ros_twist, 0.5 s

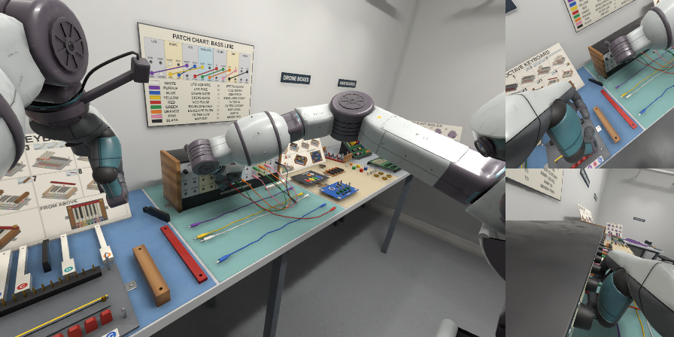R 881 -22 62, 34 -23 -91, -2 -97 23, 0, tips 22 47 133, 27 69 136, 9 57 78. L 626 383 237, -23 -13 -96, -96 17 21, 8, tips 24 -38 133, 26 -79 135, 9 -55 93. Base. Camera 226 441 450, 70 -62 -36, -64 -76 7

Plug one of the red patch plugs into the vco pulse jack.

right_twist: {linear: {x: 0.010, y: 0.001, z: -0.001}, angular: {x: 0.00, y: 0.00, z: 0.00}}
right_gripper: {position: 0.000}
right_thumb: {thumb_x: 0.000, thumb_y: 0.000, thumb_z: 0.000}
right_index: {index_x: 0.000, index_y: 0.000, index_z: 0.000}
right_middle: {middle_x: 0.000, middle_y: -0.002, middle_z: 0.002}
left_twist: {linear: {x: 0.000, y: 0.000, z: 0.000}, angular: {x: 0.00, y: 0.00, z: 0.00}}
left_gripper: {position: 0.008}
left_thumb: {thumb_x: 0.000, thumb_y: 0.000, thumb_z: 0.000}
left_index: {index_x: 0.000, index_y: 0.000, index_z: 0.000}
left_middle: {middle_x: 0.000, middle_y: 0.000, middle_z: 0.000}
cmd_vel: {linear: {x: 0.000, y: 0.000}, angular: {z: 0.000}}
